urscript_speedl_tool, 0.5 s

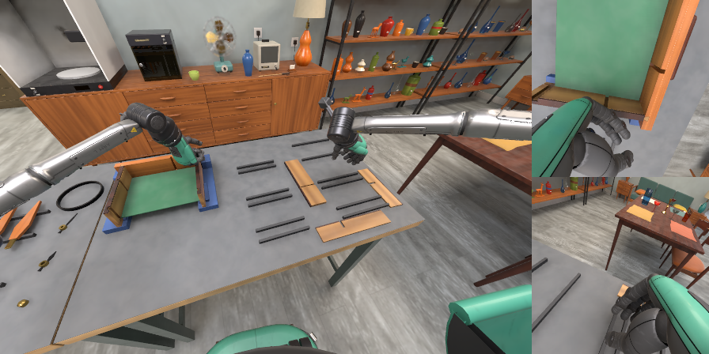R 262 384 501, -6 94 33, 95 -6 32, 25, tips 15 27 126, 22 66 128, 4 66 128, -13 68 125, -30 70 112. L -223 370 512, 34 41 85, 13 -91 38, 14, tips 15 -32 124, 23 -61 126, 6 -61 125, -10 -40 66, -21 -39 59. Base. Head -10 40. Camera 506, 1 70 71, 100 -1 0

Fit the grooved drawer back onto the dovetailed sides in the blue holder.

speedl(in_tool([0.056, -0.148, 0.099, 0.07, -0.45, 0.02]), a=5) # right
rq_move(39) # right
set_thumb([-0.001, -0.022, -0.003]) # right
set_index([-0.001, 0.019, -0.003]) # right
set_middle([0.000, 0.021, -0.002]) # right
set_ring([0.000, 0.023, -0.004]) # right
set_little([0.004, 0.021, -0.005]) # right
speedl(in_tool([0.000, 0.000, 0.000, 0.00, 0.00, 0.00]), a=5) # left
rq_move(219) # left
set_thumb([0.000, 0.000, 0.000]) # left
set_index([0.000, 0.000, 0.000]) # left
set_middle([0.000, 0.000, 0.000]) # left
set_ring([0.000, 0.000, 0.000]) # left
set_little([0.000, 0.000, 0.000]) # left
set_base([0.000, 0.000, 0.000])
set_head([0.00, 0.00])
